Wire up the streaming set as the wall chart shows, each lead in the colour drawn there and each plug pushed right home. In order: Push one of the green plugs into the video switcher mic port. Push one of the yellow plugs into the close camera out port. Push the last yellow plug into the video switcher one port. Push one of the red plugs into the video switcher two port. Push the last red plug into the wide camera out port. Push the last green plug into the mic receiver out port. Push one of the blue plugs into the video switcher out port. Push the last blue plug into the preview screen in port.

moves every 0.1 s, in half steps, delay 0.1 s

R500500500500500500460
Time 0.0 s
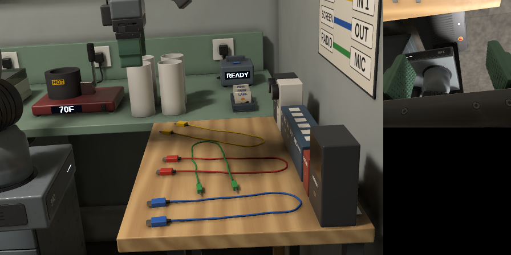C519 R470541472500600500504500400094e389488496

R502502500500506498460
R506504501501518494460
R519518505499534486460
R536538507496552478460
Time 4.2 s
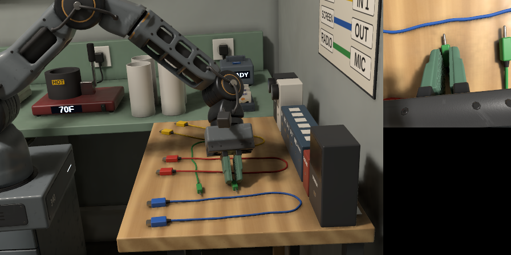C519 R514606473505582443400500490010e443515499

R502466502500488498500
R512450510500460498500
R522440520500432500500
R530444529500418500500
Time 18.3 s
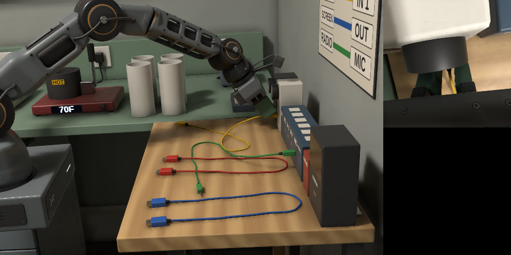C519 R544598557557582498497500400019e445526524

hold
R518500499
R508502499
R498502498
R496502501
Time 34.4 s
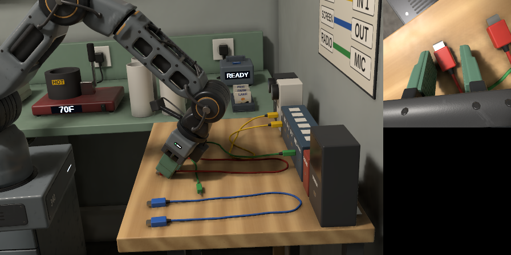C519 R478606494447582523540500592033e440512490

hold
hold
hold
hold
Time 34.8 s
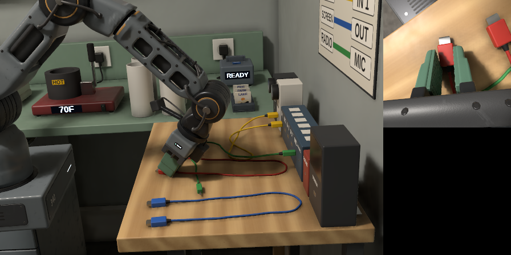C519 R478606494447582523540500592019e440512490

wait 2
R502484502500502500500
R505466505500510500500
R515454513500540500500
R527452525500570502500
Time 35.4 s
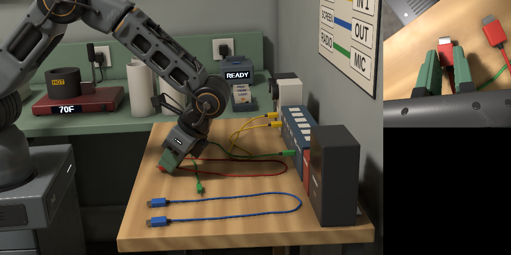C519 R480600496451582530552500585019e437509489

R539458535502584502500
R551466543502590500500
R560472546502592500500
R564478547502592502500
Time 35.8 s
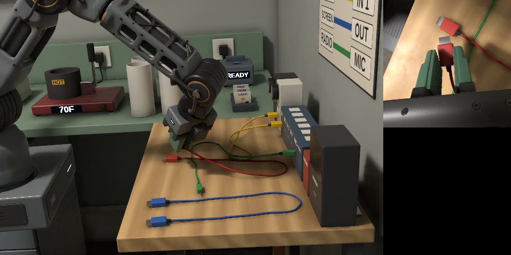C519 R490592504480581554594500535019e431505488

R569482550502592500500
R570484550502590500500
R572488547502592500500
R573490543500592498500
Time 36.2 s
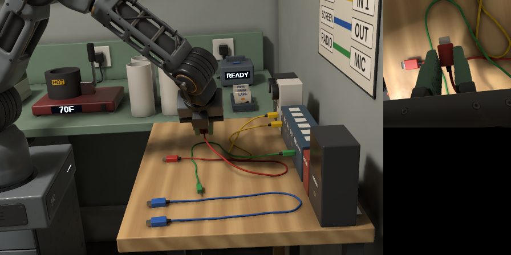C519 R504589514514581557597501475019e427501493

R571492540500588498500
R566494536502584498500
R555496530500572498500
R543496522500560498500
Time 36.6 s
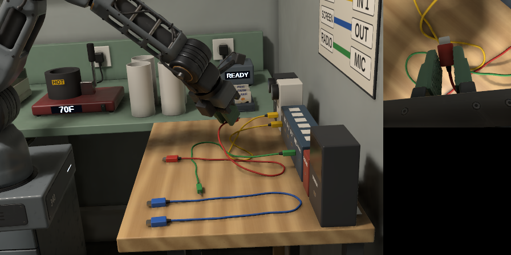C519 R518588522546580538562501422019e426500500

R536498516500550498500
R529500513500540500500
R522498510500534500500
R520498508502530500500
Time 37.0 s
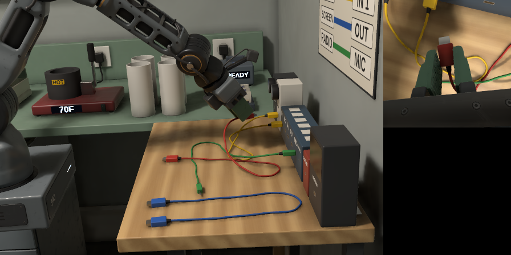C519 R526587525557580519531500405019e428502504

R519500505502530500500
R519500505500530500500
R517498503500530498500
R516500501500528498500
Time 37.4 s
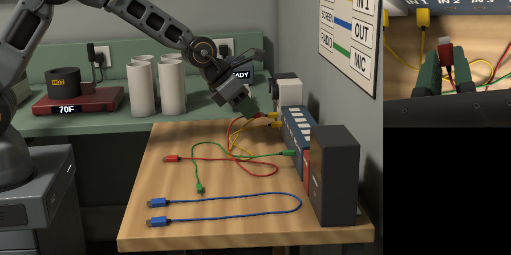C519 R530587527560580506510500400019e430504507

R518500501500518500500
R520498500500510500500
R514500499
R504500499
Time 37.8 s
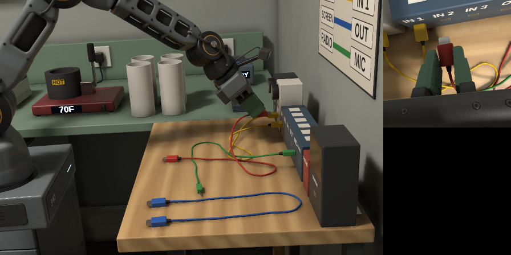C519 R534587527561580499498500400019e433506509

hold
hold
R504514499
R508530500
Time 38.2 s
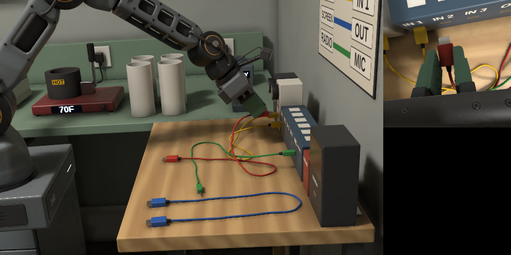C519 R534587527561579499498500400019e433506509

R514542499500500502500
R516542499
R518534499
R520524498
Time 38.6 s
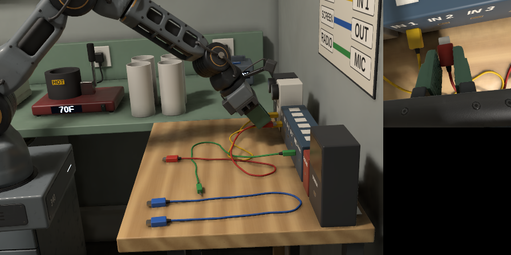C519 R538597527560580499498500400019e439512510

R518512499
R514504499
R514498501
R516498501
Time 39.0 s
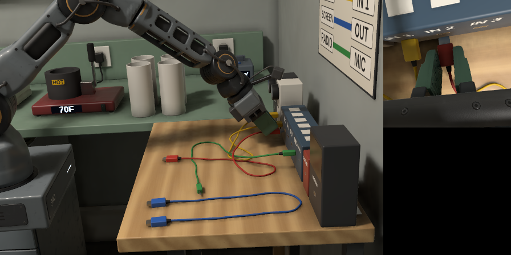C519 R541598527560580499498500400019e441515510

R516500499
R518500499
R520500500
R522500500
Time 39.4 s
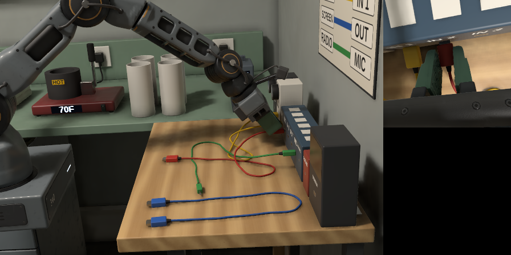C519 R543598527559580499498500400019e443516510

R518500501
hold
hold
R506500501
